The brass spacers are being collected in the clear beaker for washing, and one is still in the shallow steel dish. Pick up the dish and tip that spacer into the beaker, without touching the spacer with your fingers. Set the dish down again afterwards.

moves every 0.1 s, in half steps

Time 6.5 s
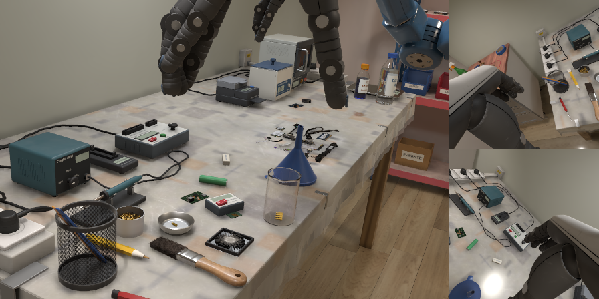C520 R543537549501600500402501518136t521485675i530648677m506649678r482650673l460647646e641541604 L512528381500600500599500484136t521516675i530351677m506351678r482350673l460353646e604532310

R502498501 L502498501
L502502507500502500500t500497501i500503501m500504500r500504500l500503501
L498510516498508499500t500496501i500505501m500505500r500505500l500503502
L494522532496516499500t500495501m500505500r500505500
L488530547495522496500t500496501i500505500m500505500r500505500l500501501
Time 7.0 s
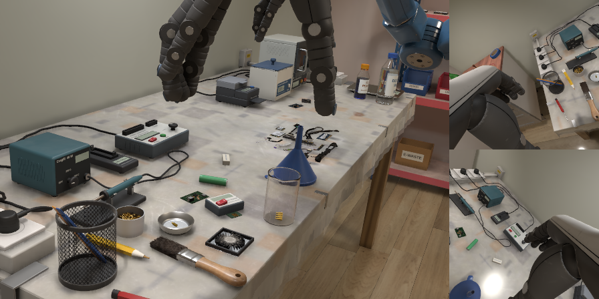C520 R543537549501600500402501518136t521485675i530648677m506649678r482650673l460647646e641541604 L511532385502600498597498476133t522510677i530357678m506356678r482356673l460356647e602533312

L485540561493526495500t500494500i500505500m500505500r500505500l500503502
L484546569491530494500t500498500i500499500m500501500r500505500
R504498501 L483552575491534496500t500489502i500504501m500503500r500505500l500504502
L483552575493536497500t500499500i500502500m500502500r500501500l500499500
L481552574493534495500t500498499i500503499m500505500r500503500l500501500
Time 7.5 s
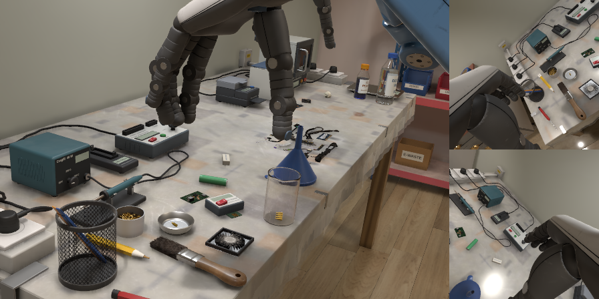C520 R543537549501600500402501517136t521485675i530648677m506649678r482650673l460647646e641541604 L506545403506599489585490449119t522503678i530363679m506362678r482362673l460359649e594537324

L481550574493534495500i500502499m500505500r500505500l500503502
L481552574493534497500t499497499i500504500m500505500r500505500l500505502
R503498499 L482552573493534497500t499495500i500506500m500505500r500505500l500504502
L484552573493534495500t500494500i500506500m500505500r500505500l500504502
L484552573493534495500t500494500i500505500m500505500r500505500l500505502
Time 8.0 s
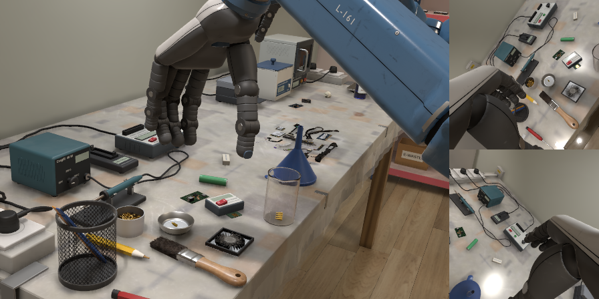C520 R543537549501600500402501518136t521485675i530648677m506649678r482650673l460647646e641541604 L500560423507598480564480426106t521497676i530370678m506370678r483371672l461367653e585540340

L482552573493534497500t500494500i500506500m500505500r500505500l500502501
L482552573493534497500t500497500i500502500m500501500r500504500l500503501
L483552571494534498500t501487501i500507501m500504500r500505500l500505502
L484550567494532498500t500498500i500502500m500502500r500501500l500499500
L486550563494530498500t500498500i500504500m500505500r500504500l501500500
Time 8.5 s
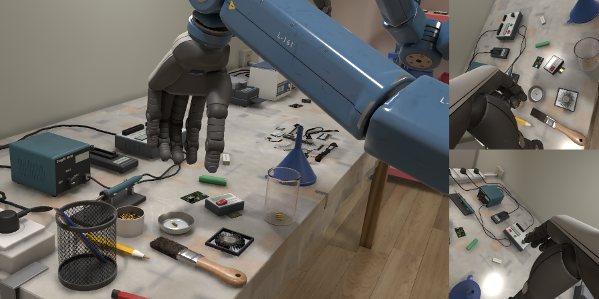C520 R543538549501600500402501518136t521485675i530648677m506649678r482650673l460647646e641541604 L495574441504596471537471412091t522488677i530377678m506375678r483377672l461371654e578540359

L487548561494530498500t499499500i500503500m500505500r500504500l500504501
L486546557494528498500t500496500i500505500m500505500r500505500l500505501
L488544551494526498500i500504500m500505500r500504500l500505500
L488542547494526498500t500497500i500504500m500505500r500505500l500504500
L489538543496524499500t500496500i500505500m500505500r500505500l500504500
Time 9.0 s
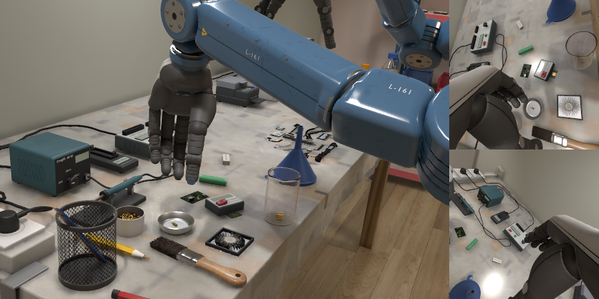C520 R543538549501600500402501518136t521485675i530648677m506649678r482650673l460647646e641541604 L491587456500593464512465407079t521484677i529384678m506384678r483384672l461379655e574539379

L491534539496522499500t500496500i500505500m500505500r500505500l500504500
L493534534496520499500t500496500i500505500m500505500r500504500l500504500
L495532530498516499500t500496500i500505500m500505500r500505500l500504500
L494528526498516499500t500496500i500505500m500505500l500504500
L496526522498514499500t500496500i500505500m500505500r500505500l500504500
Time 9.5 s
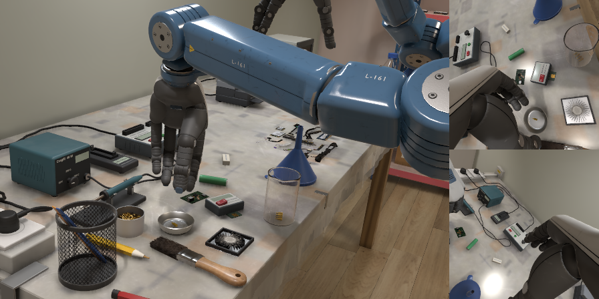C520 R543538549501600500402501518136t521485675i530648677m506649678r482650673l460647646e641541604 L488596464496592462495461408065t521478677i529392678m506392678r483392673l461386655e572536394

L498522521498512499500t500496500i500504500m500504500l500504500
L499520514497512501500t500496500i500505500m500505500r500505500l500504500
L499518513497510501500t500495500l500504500
L501516509498508499500t500495500i500505500m500505500r500505500l500504500
L502514507498508499500t500495500l500504500
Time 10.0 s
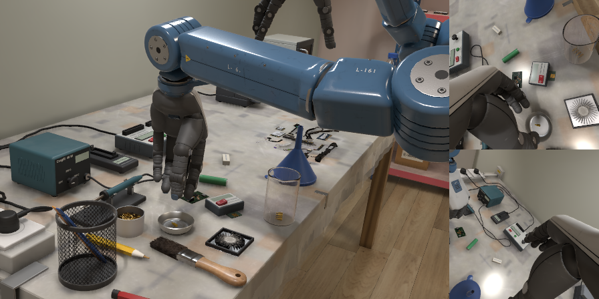C520 R544538549501600500402501518136t521485675i530648677m506649678r482650673l460647646e641541604 L487602468494591460486459410050t522471677i529399678m506399678r483399673l461393655e573534404

L501508503t500495500l500504500
L502502501t500494499i500504499m500502500l500504500
Lt501486497i500508498m500504499
Lt500499500i500501500m499500500
Lt499504501i501496501
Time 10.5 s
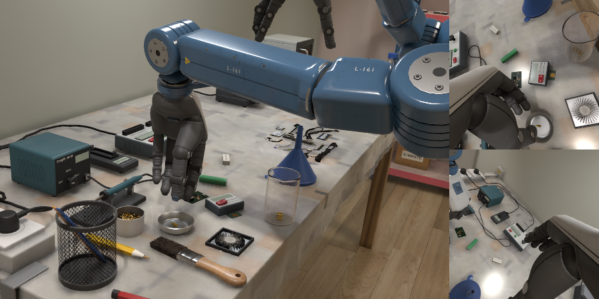C520 R544537549501600500402501517136t521485675i530648677m506649678r482650673l460647646e641541604 L487603469493591460485459410037t522462676i529404677m506402678r483400673l461397655e573534406

hold
Li500498500m500499500
L506496496t500501500
hold
hold
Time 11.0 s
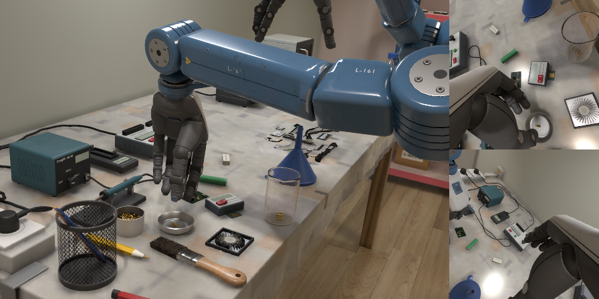C520 R544538549501600500402501517136t521485675i530648677m506649678r482650673l460647646e641541604 L487603469493591460485459410044t521466677i530401678m505401678r483400673l461397655e573535405

L503496497
hold
L503498499t500498500i500501500m500501500r500501500l500501500
L504504500i501500500m501500500r500503500l500503500
L504512501t501493499i500503500m500501500r499505500l500506500
L504516500t500498500i500502500m500503500r499502500l500502500
L504516500t500497500i500504500m500505500r500503500l500503500
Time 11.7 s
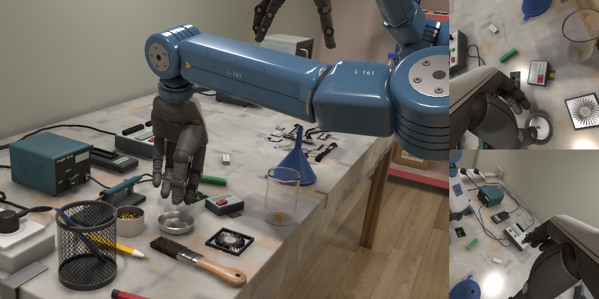C520 R544538549501600500402501517136t521485675i530648677m506649678r482650673l460647646e641541604 L488606469494591459485459410037t522461676i530403678m506402678r482404672l461402655e573535406

L504516500t499498500i500504500m500505500r500504500l500504500
L503516499t500497500i500504500m500505500r500505500l500505500
L503516499t500497500i500504500m500505500r500505500l500505500
L504514500t500497500i500504500m500505500r500505500l500505500
L504514500t500497500i500504500m500505500r500504500l500504500
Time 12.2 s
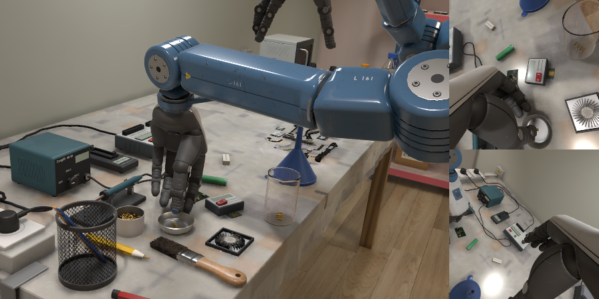C520 R543538549501600500402501517136t521485675i530648677m506649678r482650673l460647646e641541604 L488610470494591459485459410026t522458676i530410678m506411678r482411673l461408655e574537408

L505512498t500497500i500504500m500505500r500505500l500504500
L505510498t500497500i500504500m500505500r500504500l500504500
L503508497t500495500i500505500m500505500r500505500l500505500
L503504499i500505500m500505500r500504500l500504500
Lt500496500i500505500m500505500r500504500l500504500
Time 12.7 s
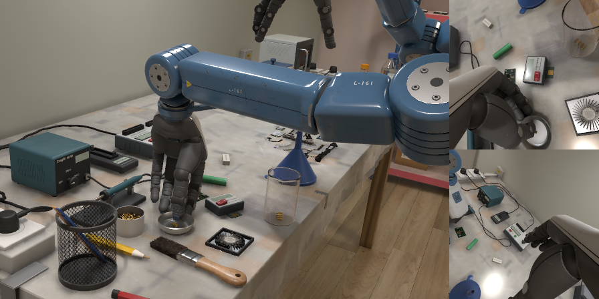C520 R544537549501600500402501517136t521485675i530648677m506649678r482650673l460647646e641541604 L488614470494591460485459410013t522452676i530417678m506419678r482418673l461416655e575538409

L503500497t500496500i500504500m500505500r500505500l500506500
Lt500496500i500505500m500505500r500505500l500506500
Lt499496500i500505500m500505500r500505500l500505500
Lt499496500i500504500m500503500
Lt500496500i500504500
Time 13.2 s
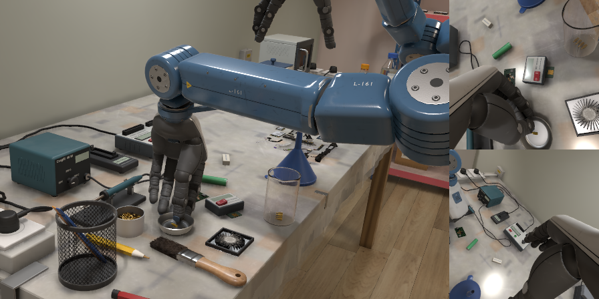C520 R543538549501600500402501517136t521485675i530648677m506649678r482650673l460647646e641541604 L488614470493591460485459410000t521446677i530424678m506426678r482426673l461423655e575538409

Lt500498499i500501499r500502500l500501500
Lt501491497i499504498m500503498r500504500l500504500
Lt502484495i499508497m500505498
L503494497t502483494i499509496m500505497
L505482498i499511496m501506497
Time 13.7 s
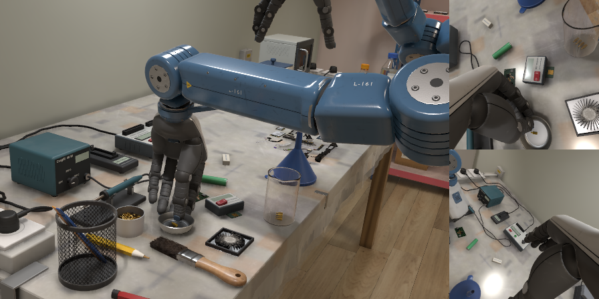C520 R543538549501600500402501517136t521485675i530648677m506649678r482650673l460647646e641541604 L488614470493591460485459410000t521443676i530425678m505427678r482430673l461427655e575538409

L507464498
L516442502e491482490
L531426510m500506498e490482481
L548418519
L563420527502500501500
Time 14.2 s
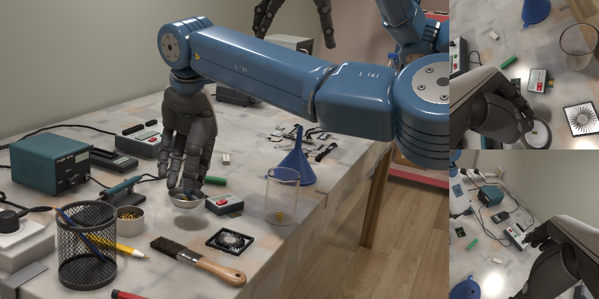C520 R543537549501600500402501517136t521485675i530648677m506649678r482650673l460647646e641541604 L493599472492591460485459410000t521443676i529425678m506427678r482430673l461427655e573536400

L567438526502500507500
L565454526502500516500
L567464526505500521500
L579466529505500526500
L590470533505500530500
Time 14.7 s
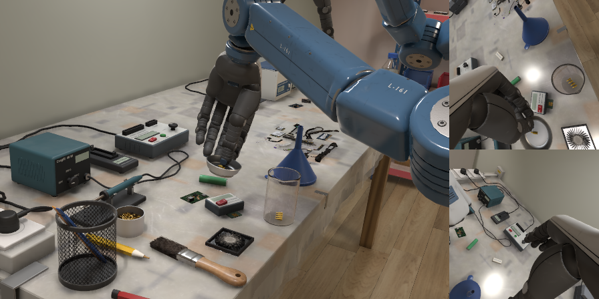C520 R543538549501600500402501517136t521485675i530648677m506649678r482650673l460647646e641541604 L510586480476590463492460409000t521444676i529425678m505428678r482430673l461427655e575544387

L597478538505500530500
L595484537505500530500
L576492530504500523500
R501498498 L554496521502500516500
L528498511502500507500
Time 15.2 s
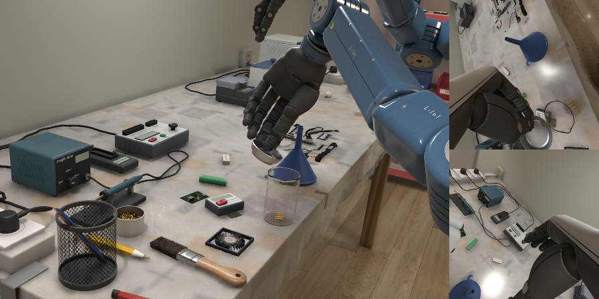C520 R544537549501600500402501517136t521485675i530648677m506649678r482650673l460647646e641541604 L529582489454582466502463407000t521444676i529425678m505428678r482430673l461427655e579551381

L512498503
hold
hold
L503498497502500507500
L505498498503500514500
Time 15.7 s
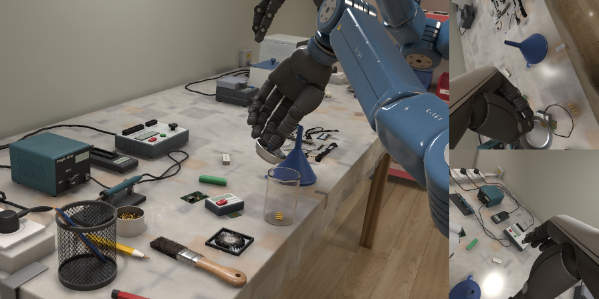C520 R543538549501600500402501517136t521485675i530648677m506649678r482650673l460647646e641541604 L531582490452581467503464407000t521444676i529425678m505428678r482430673l461427655e579552381

L510498497503500525500
L512498498505500532500
L512498496507500537500
L512498496506500539500t501484495e514518471
L514500497506502539500e514520475
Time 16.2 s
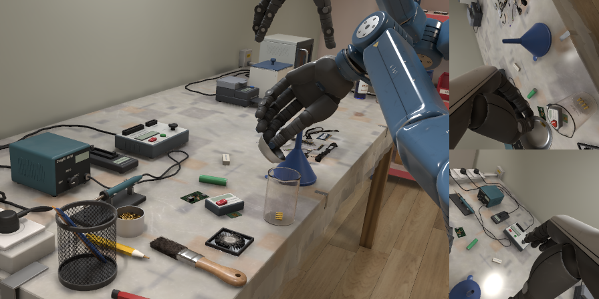C520 R544538549501600500402501517136t521485675i530648677m506649678r482650673l460647646e641541604 L532581490431566470513471405000t521444676i529425678m505428678r482430673l461427655e582556375

L514502497506502539500e518524477
L516504498506500539500e521528480
L517504496506500539500
L515506495506500539500
L515506495506500539500
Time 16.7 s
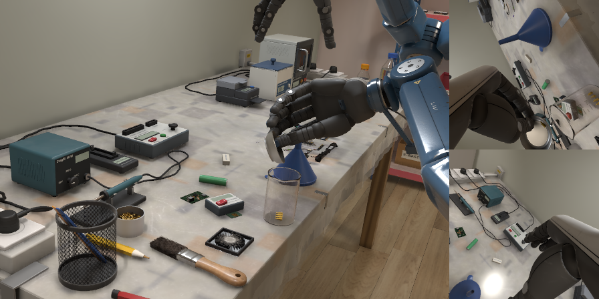C520 R544538549501600500402501517136t521485675i530648677m506649678r482650673l460647646e641541604 L534581490412540474521483404000t521443676i529425678m505428678r482430673l461427655e588564369

L515506495504500538500
L515506495504500538500
L513504494506500539500
L512506496505500536500e518524492
L510504495504500529500e512516496
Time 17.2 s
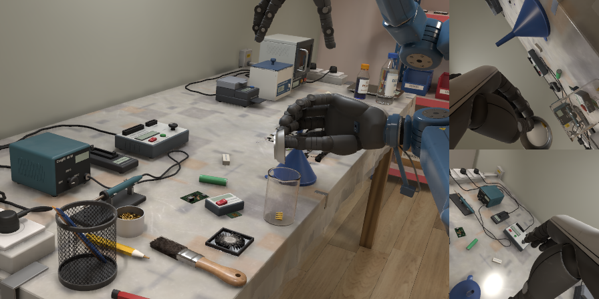C520 R544538549501600500402501517136t521485675i530648677m506649678r482650673l460647646e641541604 L537580489404509475525497403000t521443676i529425678m505428678r482430673l461427655e595572366

L508502497503500520500e509510499
L503500497502500512500
hold
hold
hold
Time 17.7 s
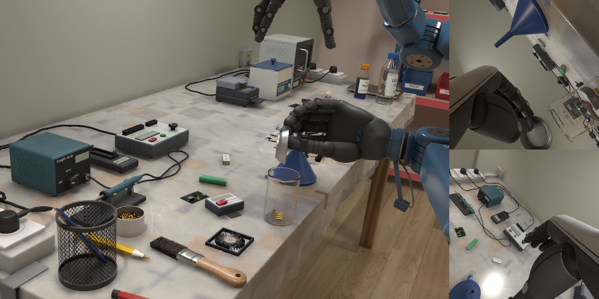C520 R543538549501600500402501517136t521485675i530648677m506649678r482650673l460647646e641541603 L538581489403500475525500403000t521443676i529425678m505428678r482430673l461427655e596573366

hold
hold
L501498498
L493498495498500495500
L484496492497500486500
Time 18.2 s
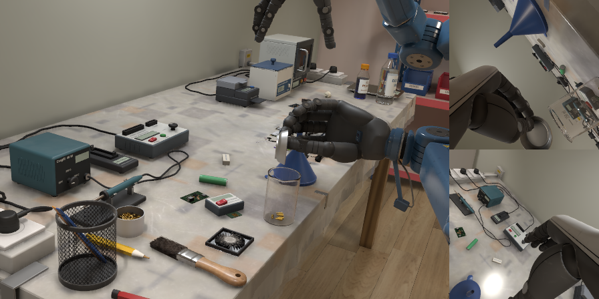C520 R543538549501600500402501517136t521485675i530648677m506649678r482650673l460647646e641541603 L537581489403501475525499403000t521443676i529425678m505428678r482430673l461427655e596573366

L471492486496500477500
L462492483495500468500
L456492481495500464500t500485494m501506497
L454496480495500464500e468452488
L454498480495500464500
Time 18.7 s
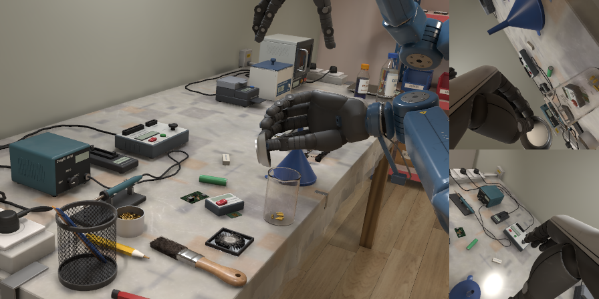C520 R543538549501600500402501517136t521485675i530648677m506649678r482650673l460647646e641541604 L527582485407526474524488404000t521444676i529425678m506428678r482430673l461427655e590564363

L454498480496500462500
L453500482494500461500
L453502482494500461500
L453504482496500462500
L454506480496500462500
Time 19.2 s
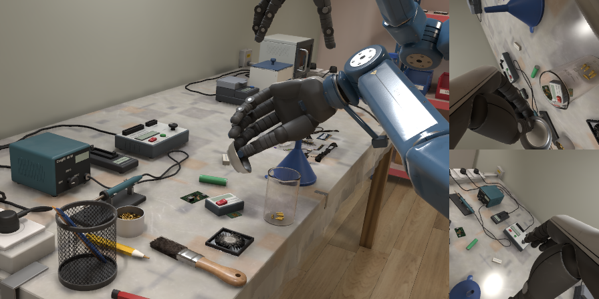C520 R543538549501600500402501517136t521485675i530648677m506649678r482650673l460647646e641541604 L515584480421555471517474405000t521444676i529426678m506428678r482430673l461427655e583552362

L454508480496500462500
L453510482496500462500
L455512484495500464500
L455516484495500464500
L457520483495500464500
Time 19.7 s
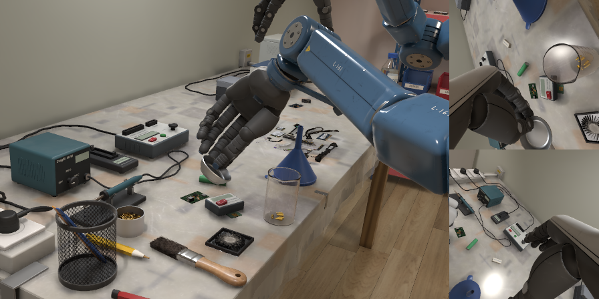C520 R543538549501600500402501518136t521485675i530648677m506649678r482650673l460647646e641541604 L504590476444576467506465407000t521444676i529426678m506428678r482430673l461427655e577543368

L457520483495500464500
L458522486495498464500
L460526486495498464500
L462530487495500464500
L464530488496500466500
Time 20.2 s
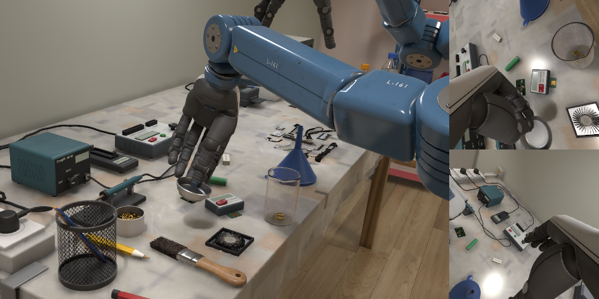C520 R543538549501600500402501518136t521485675i530648677m506649678r482650673l460647646e641541604 L494598472474589463493460409000t521444676i529426678m506428678r482430673l461427655e573537384

L471530491496500471500
L476532490494500476500
L480534490496500483500
L488542491
L493546491498500499500
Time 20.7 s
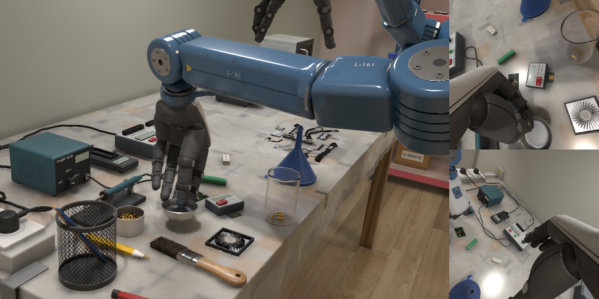C520 R543538549501600500402501518136t521485675i530648677m506649678r482650673l460647646e641541604 L489608470494592460484460410000t521444676i529426678m506428678r482430673l461427655e572533404

L496536494499500502500
L499520497t500491497i500506498m500504498
Lt500498500i500501500m500501500
Lt500501500i500499500m500499500r500499500l500499500
hold
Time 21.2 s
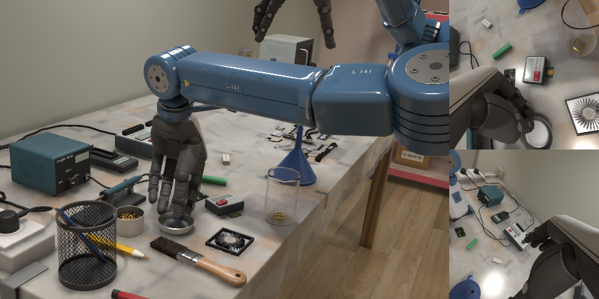C520 R543538549501600500402501517136t521485675i530648677m506649678r482650673l460647646e641541604 L488614470494591460484459410000t521445676i530424678m506427678r482430673l461427655e573534407

Lt500500499i500499499m500499499r500498500l500498500
Lt500501500i500499500m500499500r500498500l500498500
Lt500504500i500496500m500495500r500496500l500496500
Lt500506500i500493500m500490500r500492500l500492500
Li500495500m500492500r500490500l499490500
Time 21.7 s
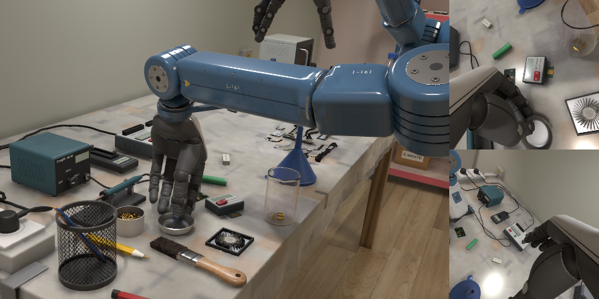C520 R543538549501600500402501518136t521485675i530648677m506649678r482650673l460647646e641541604 L488614470493591460484459410008t521449676i530420678m506421678r482424672l461422655e573534407

Lt500502500i500496500r500492500l500492500
Lt500499501i500497501
hold
hold
hold
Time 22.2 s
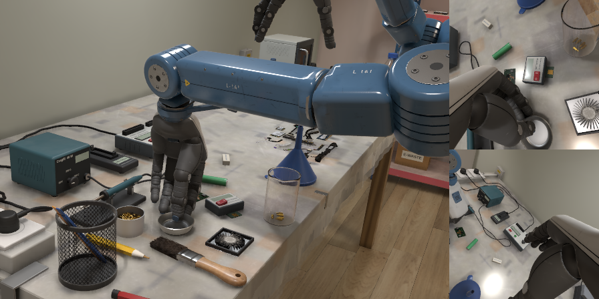C520 R543538549501600500402501517136t521485675i530648677m506649678r482650673l460647646e641541604 L488614470493591460484459410012t521450677i529418678m506417678r482416673l461414655e573534407

L505494498i501496501r500499500l500499500
L504488500t500501500i501495501m500499500
L504478500t500505500i501492501m500496500r500495500l500495500
L504470500t500501500i499500500m500499500r500499500l500499500
L505464498t500503500i499499500m500497500r500497500l500497500
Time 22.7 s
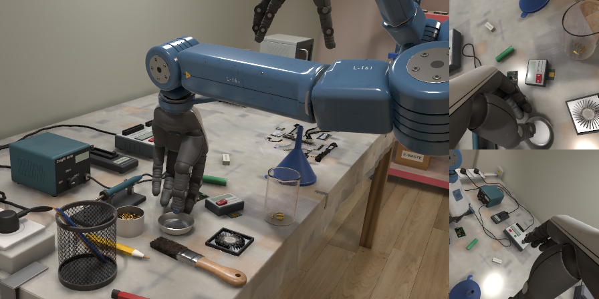C520 R543538549501600500402501517136t521485675i530648677m506649678r482650673l460647646e641541604 L488609471493591460484459410018t521453677i530413679m506414678r482413673l461411655e573533406

L503458497t500501500i500502499m500499500r500499500l500499500e493474508
L503444499t500505500i500497500m500495500r500496500l500496500
L503430499t500501500i500500499m500499500r500499500l500499500
L504424500t500503500i500497500m500497500r500497500l500497500
L503428497t500501500i500499500m500499500r500499500l500499500
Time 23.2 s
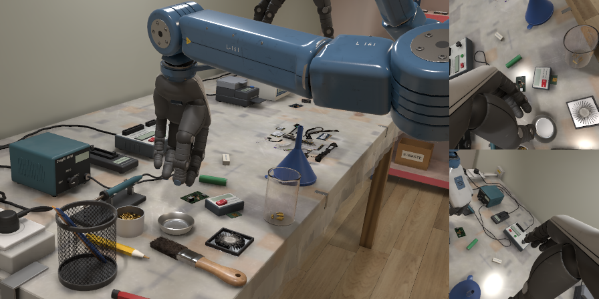C520 R543538549501600500402501517136t521485675i530648677m506649678r482650673l460647646e641541604 L488593471493591460485459410025t521457677i530411678m506410678r482409673l461407655e570527402

L503440497t500504500i500495500m500496500r500496500l500496500
L503458497t501507500i500493500m500494500r500494500l500493500
L503476499t501509500i500491500m500491500r500491500l500491500
hold
hold
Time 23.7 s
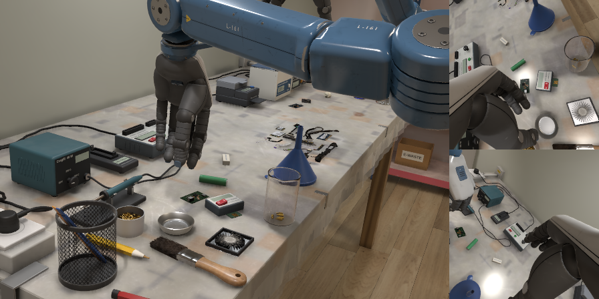C520 R543538549501600500402501517136t521485675i530648677m506649678r482650673l460647646e641541604 L488586471493591460484459410045t522466677i530401678m506400678r482400673l461397655e569523402

L503498497
hold
hold
hold
hold
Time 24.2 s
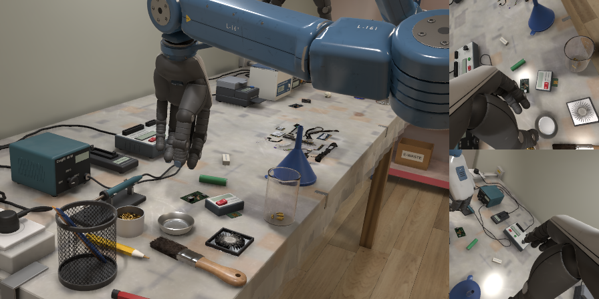C520 R543538549501600500402501517136t521485675i530648677m506649678r482650673l460647646e641541604 L488586471493591460484459410045t522467677i530400678m506400678r482399673l461397655e569523402

hold
hold
hold
hold
hold
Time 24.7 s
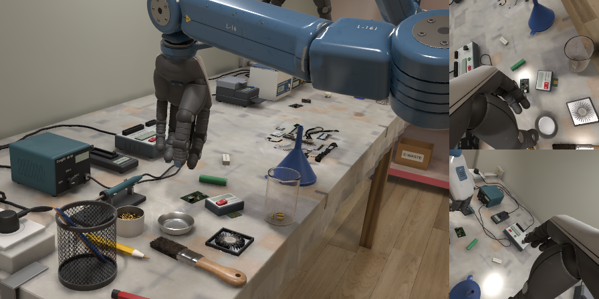C520 R543538549501600500402501517136t521485675i530648677m506649678r482650673l460647646e641541604 L488586471493591460484459410045t522467677i530400678m506400678r482399673l461397655e569523402

done
